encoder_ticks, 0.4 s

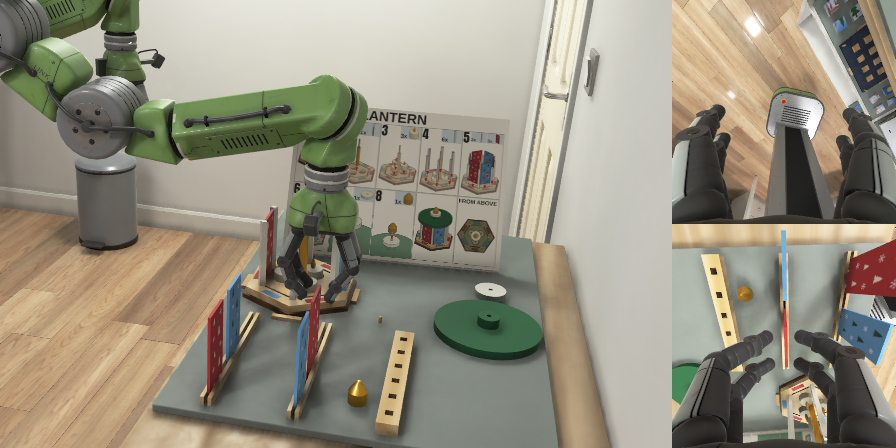R joints 36 1 41 62 133 131 -44, 439 -463 153, 0 0 -100, -77 64 0, 23, tips 18 -19 147, 18 20 146, -18 19 146, -18 -19 147. L joints -6 -52 75 88 122 145 -131, 346 170 222, 0 0 -100, 20 -98 0, 126, tips 18 74 147, 18 -74 147, -18 -74 147, -18 74 147. Torso joints 832. Base. Camera -70 -1344 657, 48 79 -37, 87 -49 7
2463,2059,2510,2755,3556,3536,1543,23,18,-19,147,18,20,146,-18,19,146,-18,-19,147,1984,1458,2907,3049,3437,3701,559,126,18,74,147,18,-74,147,-18,-74,147,-18,74,147,832,0,0,2048

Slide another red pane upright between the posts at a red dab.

2462,2057,2498,2760,3565,3517,1556,23,18,-19,147,18,20,146,-18,19,147,-18,-20,147,1984,1458,2907,3048,3436,3701,559,126,18,74,147,18,-74,147,-18,-74,147,-18,74,147,832,0,0,2048
